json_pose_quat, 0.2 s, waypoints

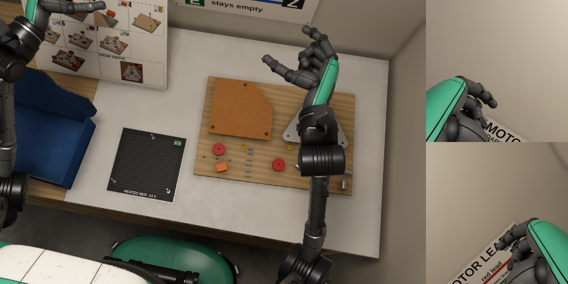R 543 -242 512, 66 73 -16, 75 -66 7, 54, tips 15 -2 125, 15 89 125, 6 44 74, -10 40 66, -21 39 60. L 604 148 520, 54 -83 -14, -83 -49 -27, 53, tips 15 2 125, 15 -89 125, 6 -43 75, -10 -40 66, -21 -39 60. Base. Camera 137 -179 1146, 30 6 -95, 19 -98 0
{"right": {"position": [0.543, -0.242, 0.512], "rotation": [0.240, -0.684, -0.333, -0.602], "gripper": 0.054, "thumb": [0.015, -0.002, 0.125], "index": [0.015, 0.089, 0.125], "middle": [0.006, 0.044, 0.074], "ring": [-0.010, 0.040, 0.066], "little": [-0.021, 0.039, 0.060]}, "left": {"position": [0.604, 0.148, 0.520], "rotation": [0.230, 0.608, -0.449, 0.613], "gripper": 0.053, "thumb": [0.015, 0.002, 0.125], "index": [0.015, -0.089, 0.125], "middle": [0.006, -0.043, 0.075], "ring": [-0.010, -0.040, 0.066], "little": [-0.021, -0.039, 0.060]}, "base": [0.000, 0.000, 0.000]}

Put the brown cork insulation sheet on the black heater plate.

{"right": {"position": [0.551, -0.258, 0.440], "rotation": [0.224, -0.716, -0.419, -0.511], "gripper": 0.030, "thumb": [0.015, 0.014, 0.125], "index": [0.015, 0.072, 0.125], "ring": [-0.010, 0.041, 0.067], "little": [-0.022, 0.039, 0.060]}, "left": {"position": [0.597, 0.114, 0.442], "rotation": [0.176, 0.644, -0.513, 0.540], "gripper": 0.041, "thumb": [0.015, -0.004, 0.125], "index": [0.015, -0.086, 0.126], "ring": [-0.011, -0.040, 0.066], "little": [-0.021, -0.039, 0.061]}, "base": [-0.001, 0.000, -0.001]}
